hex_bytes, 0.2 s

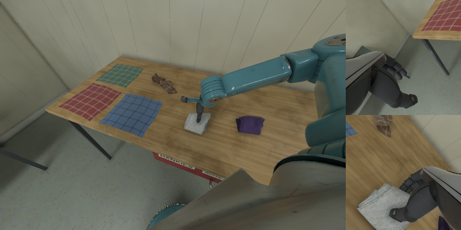R 124 456 376, -5 98 -17, 23 18 96, 46, tips 15 16 125, 21 78 126, 4 78 126. L -537 362 124, 1 100 0, 71 -1 -70, 50, tips 15 -14 124, 21 -79 125, 4 -79 125. Base. Head -28 50. Camera 1314, 0 77 64, 100 0 0

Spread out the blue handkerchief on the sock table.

8027DB70774E7FC7FC6737FF7B48008008578008008608018008008008008008007A4800800800800800800800800800800800800800800
